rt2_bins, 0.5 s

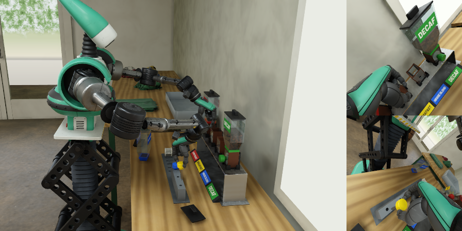R 393 -200 902, 7 -1 -100, -51 86 -4, 15, tips 15 25 124, 16 66 125, 6 44 65, -9 40 58, -21 40 53. L 549 -4 998, 6 0 -100, -96 28 -6, 9, tips 15 -29 124, 15 -62 125, 7 -44 74, -10 -40 66, -21 -39 60. Base. Camera 196 -1385 1484, 13 95 -30, 99 -13 2

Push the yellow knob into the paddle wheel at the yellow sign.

0 105 190 140 128 59 128 253 128 128 128 128 128 128 128 129 126 127 130 127 128 129 127 75 193 126 134 116 57 233 128 128 128 128 128 128 128 128 128 128 128 128 128 128 128 128 128 128
